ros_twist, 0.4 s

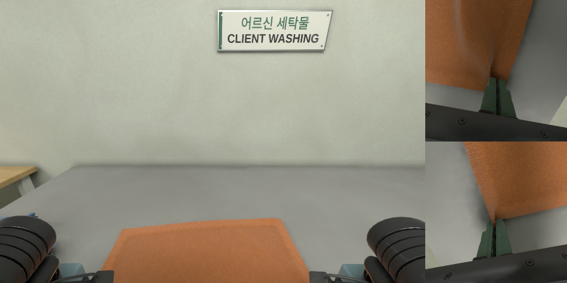R 366 -231 26, 1 0 -100, 100 0 1, 3. L 366 234 27, 1 -1 -100, -100 0 -1, 3. Base. Head 0 20. Camera 245 0 420, 94 0 -34, 0 -100 0

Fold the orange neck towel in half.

right_twist: {linear: {x: 0.000, y: 0.000, z: 0.000}, angular: {x: 0.00, y: 0.00, z: 0.00}}
right_gripper: {position: 0.026}
left_twist: {linear: {x: 0.000, y: 0.000, z: -0.001}, angular: {x: 0.00, y: 0.01, z: 0.00}}
left_gripper: {position: 0.026}
cmd_vel: {linear: {x: 0.000, y: 0.000}, angular: {z: 0.000}}
head: {pan: 0.00, tilt: 0.00}
